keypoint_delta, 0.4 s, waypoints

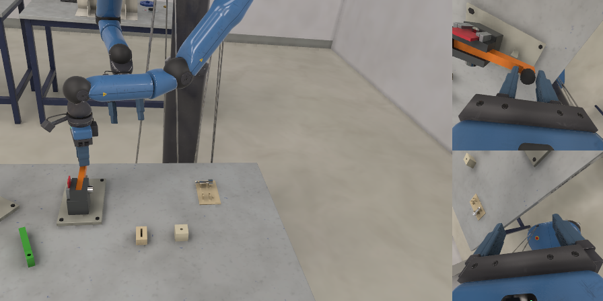R -259 691 1198, 21 82 -53, -92 35 18, 94. L -344 713 972, -1 100 0, -43 0 90, 37. Base. Camera 827, 7 54 84, 99 -13 0

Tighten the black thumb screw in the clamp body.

R500499499500503504499501502 L500500500508500483491500517 B500499500
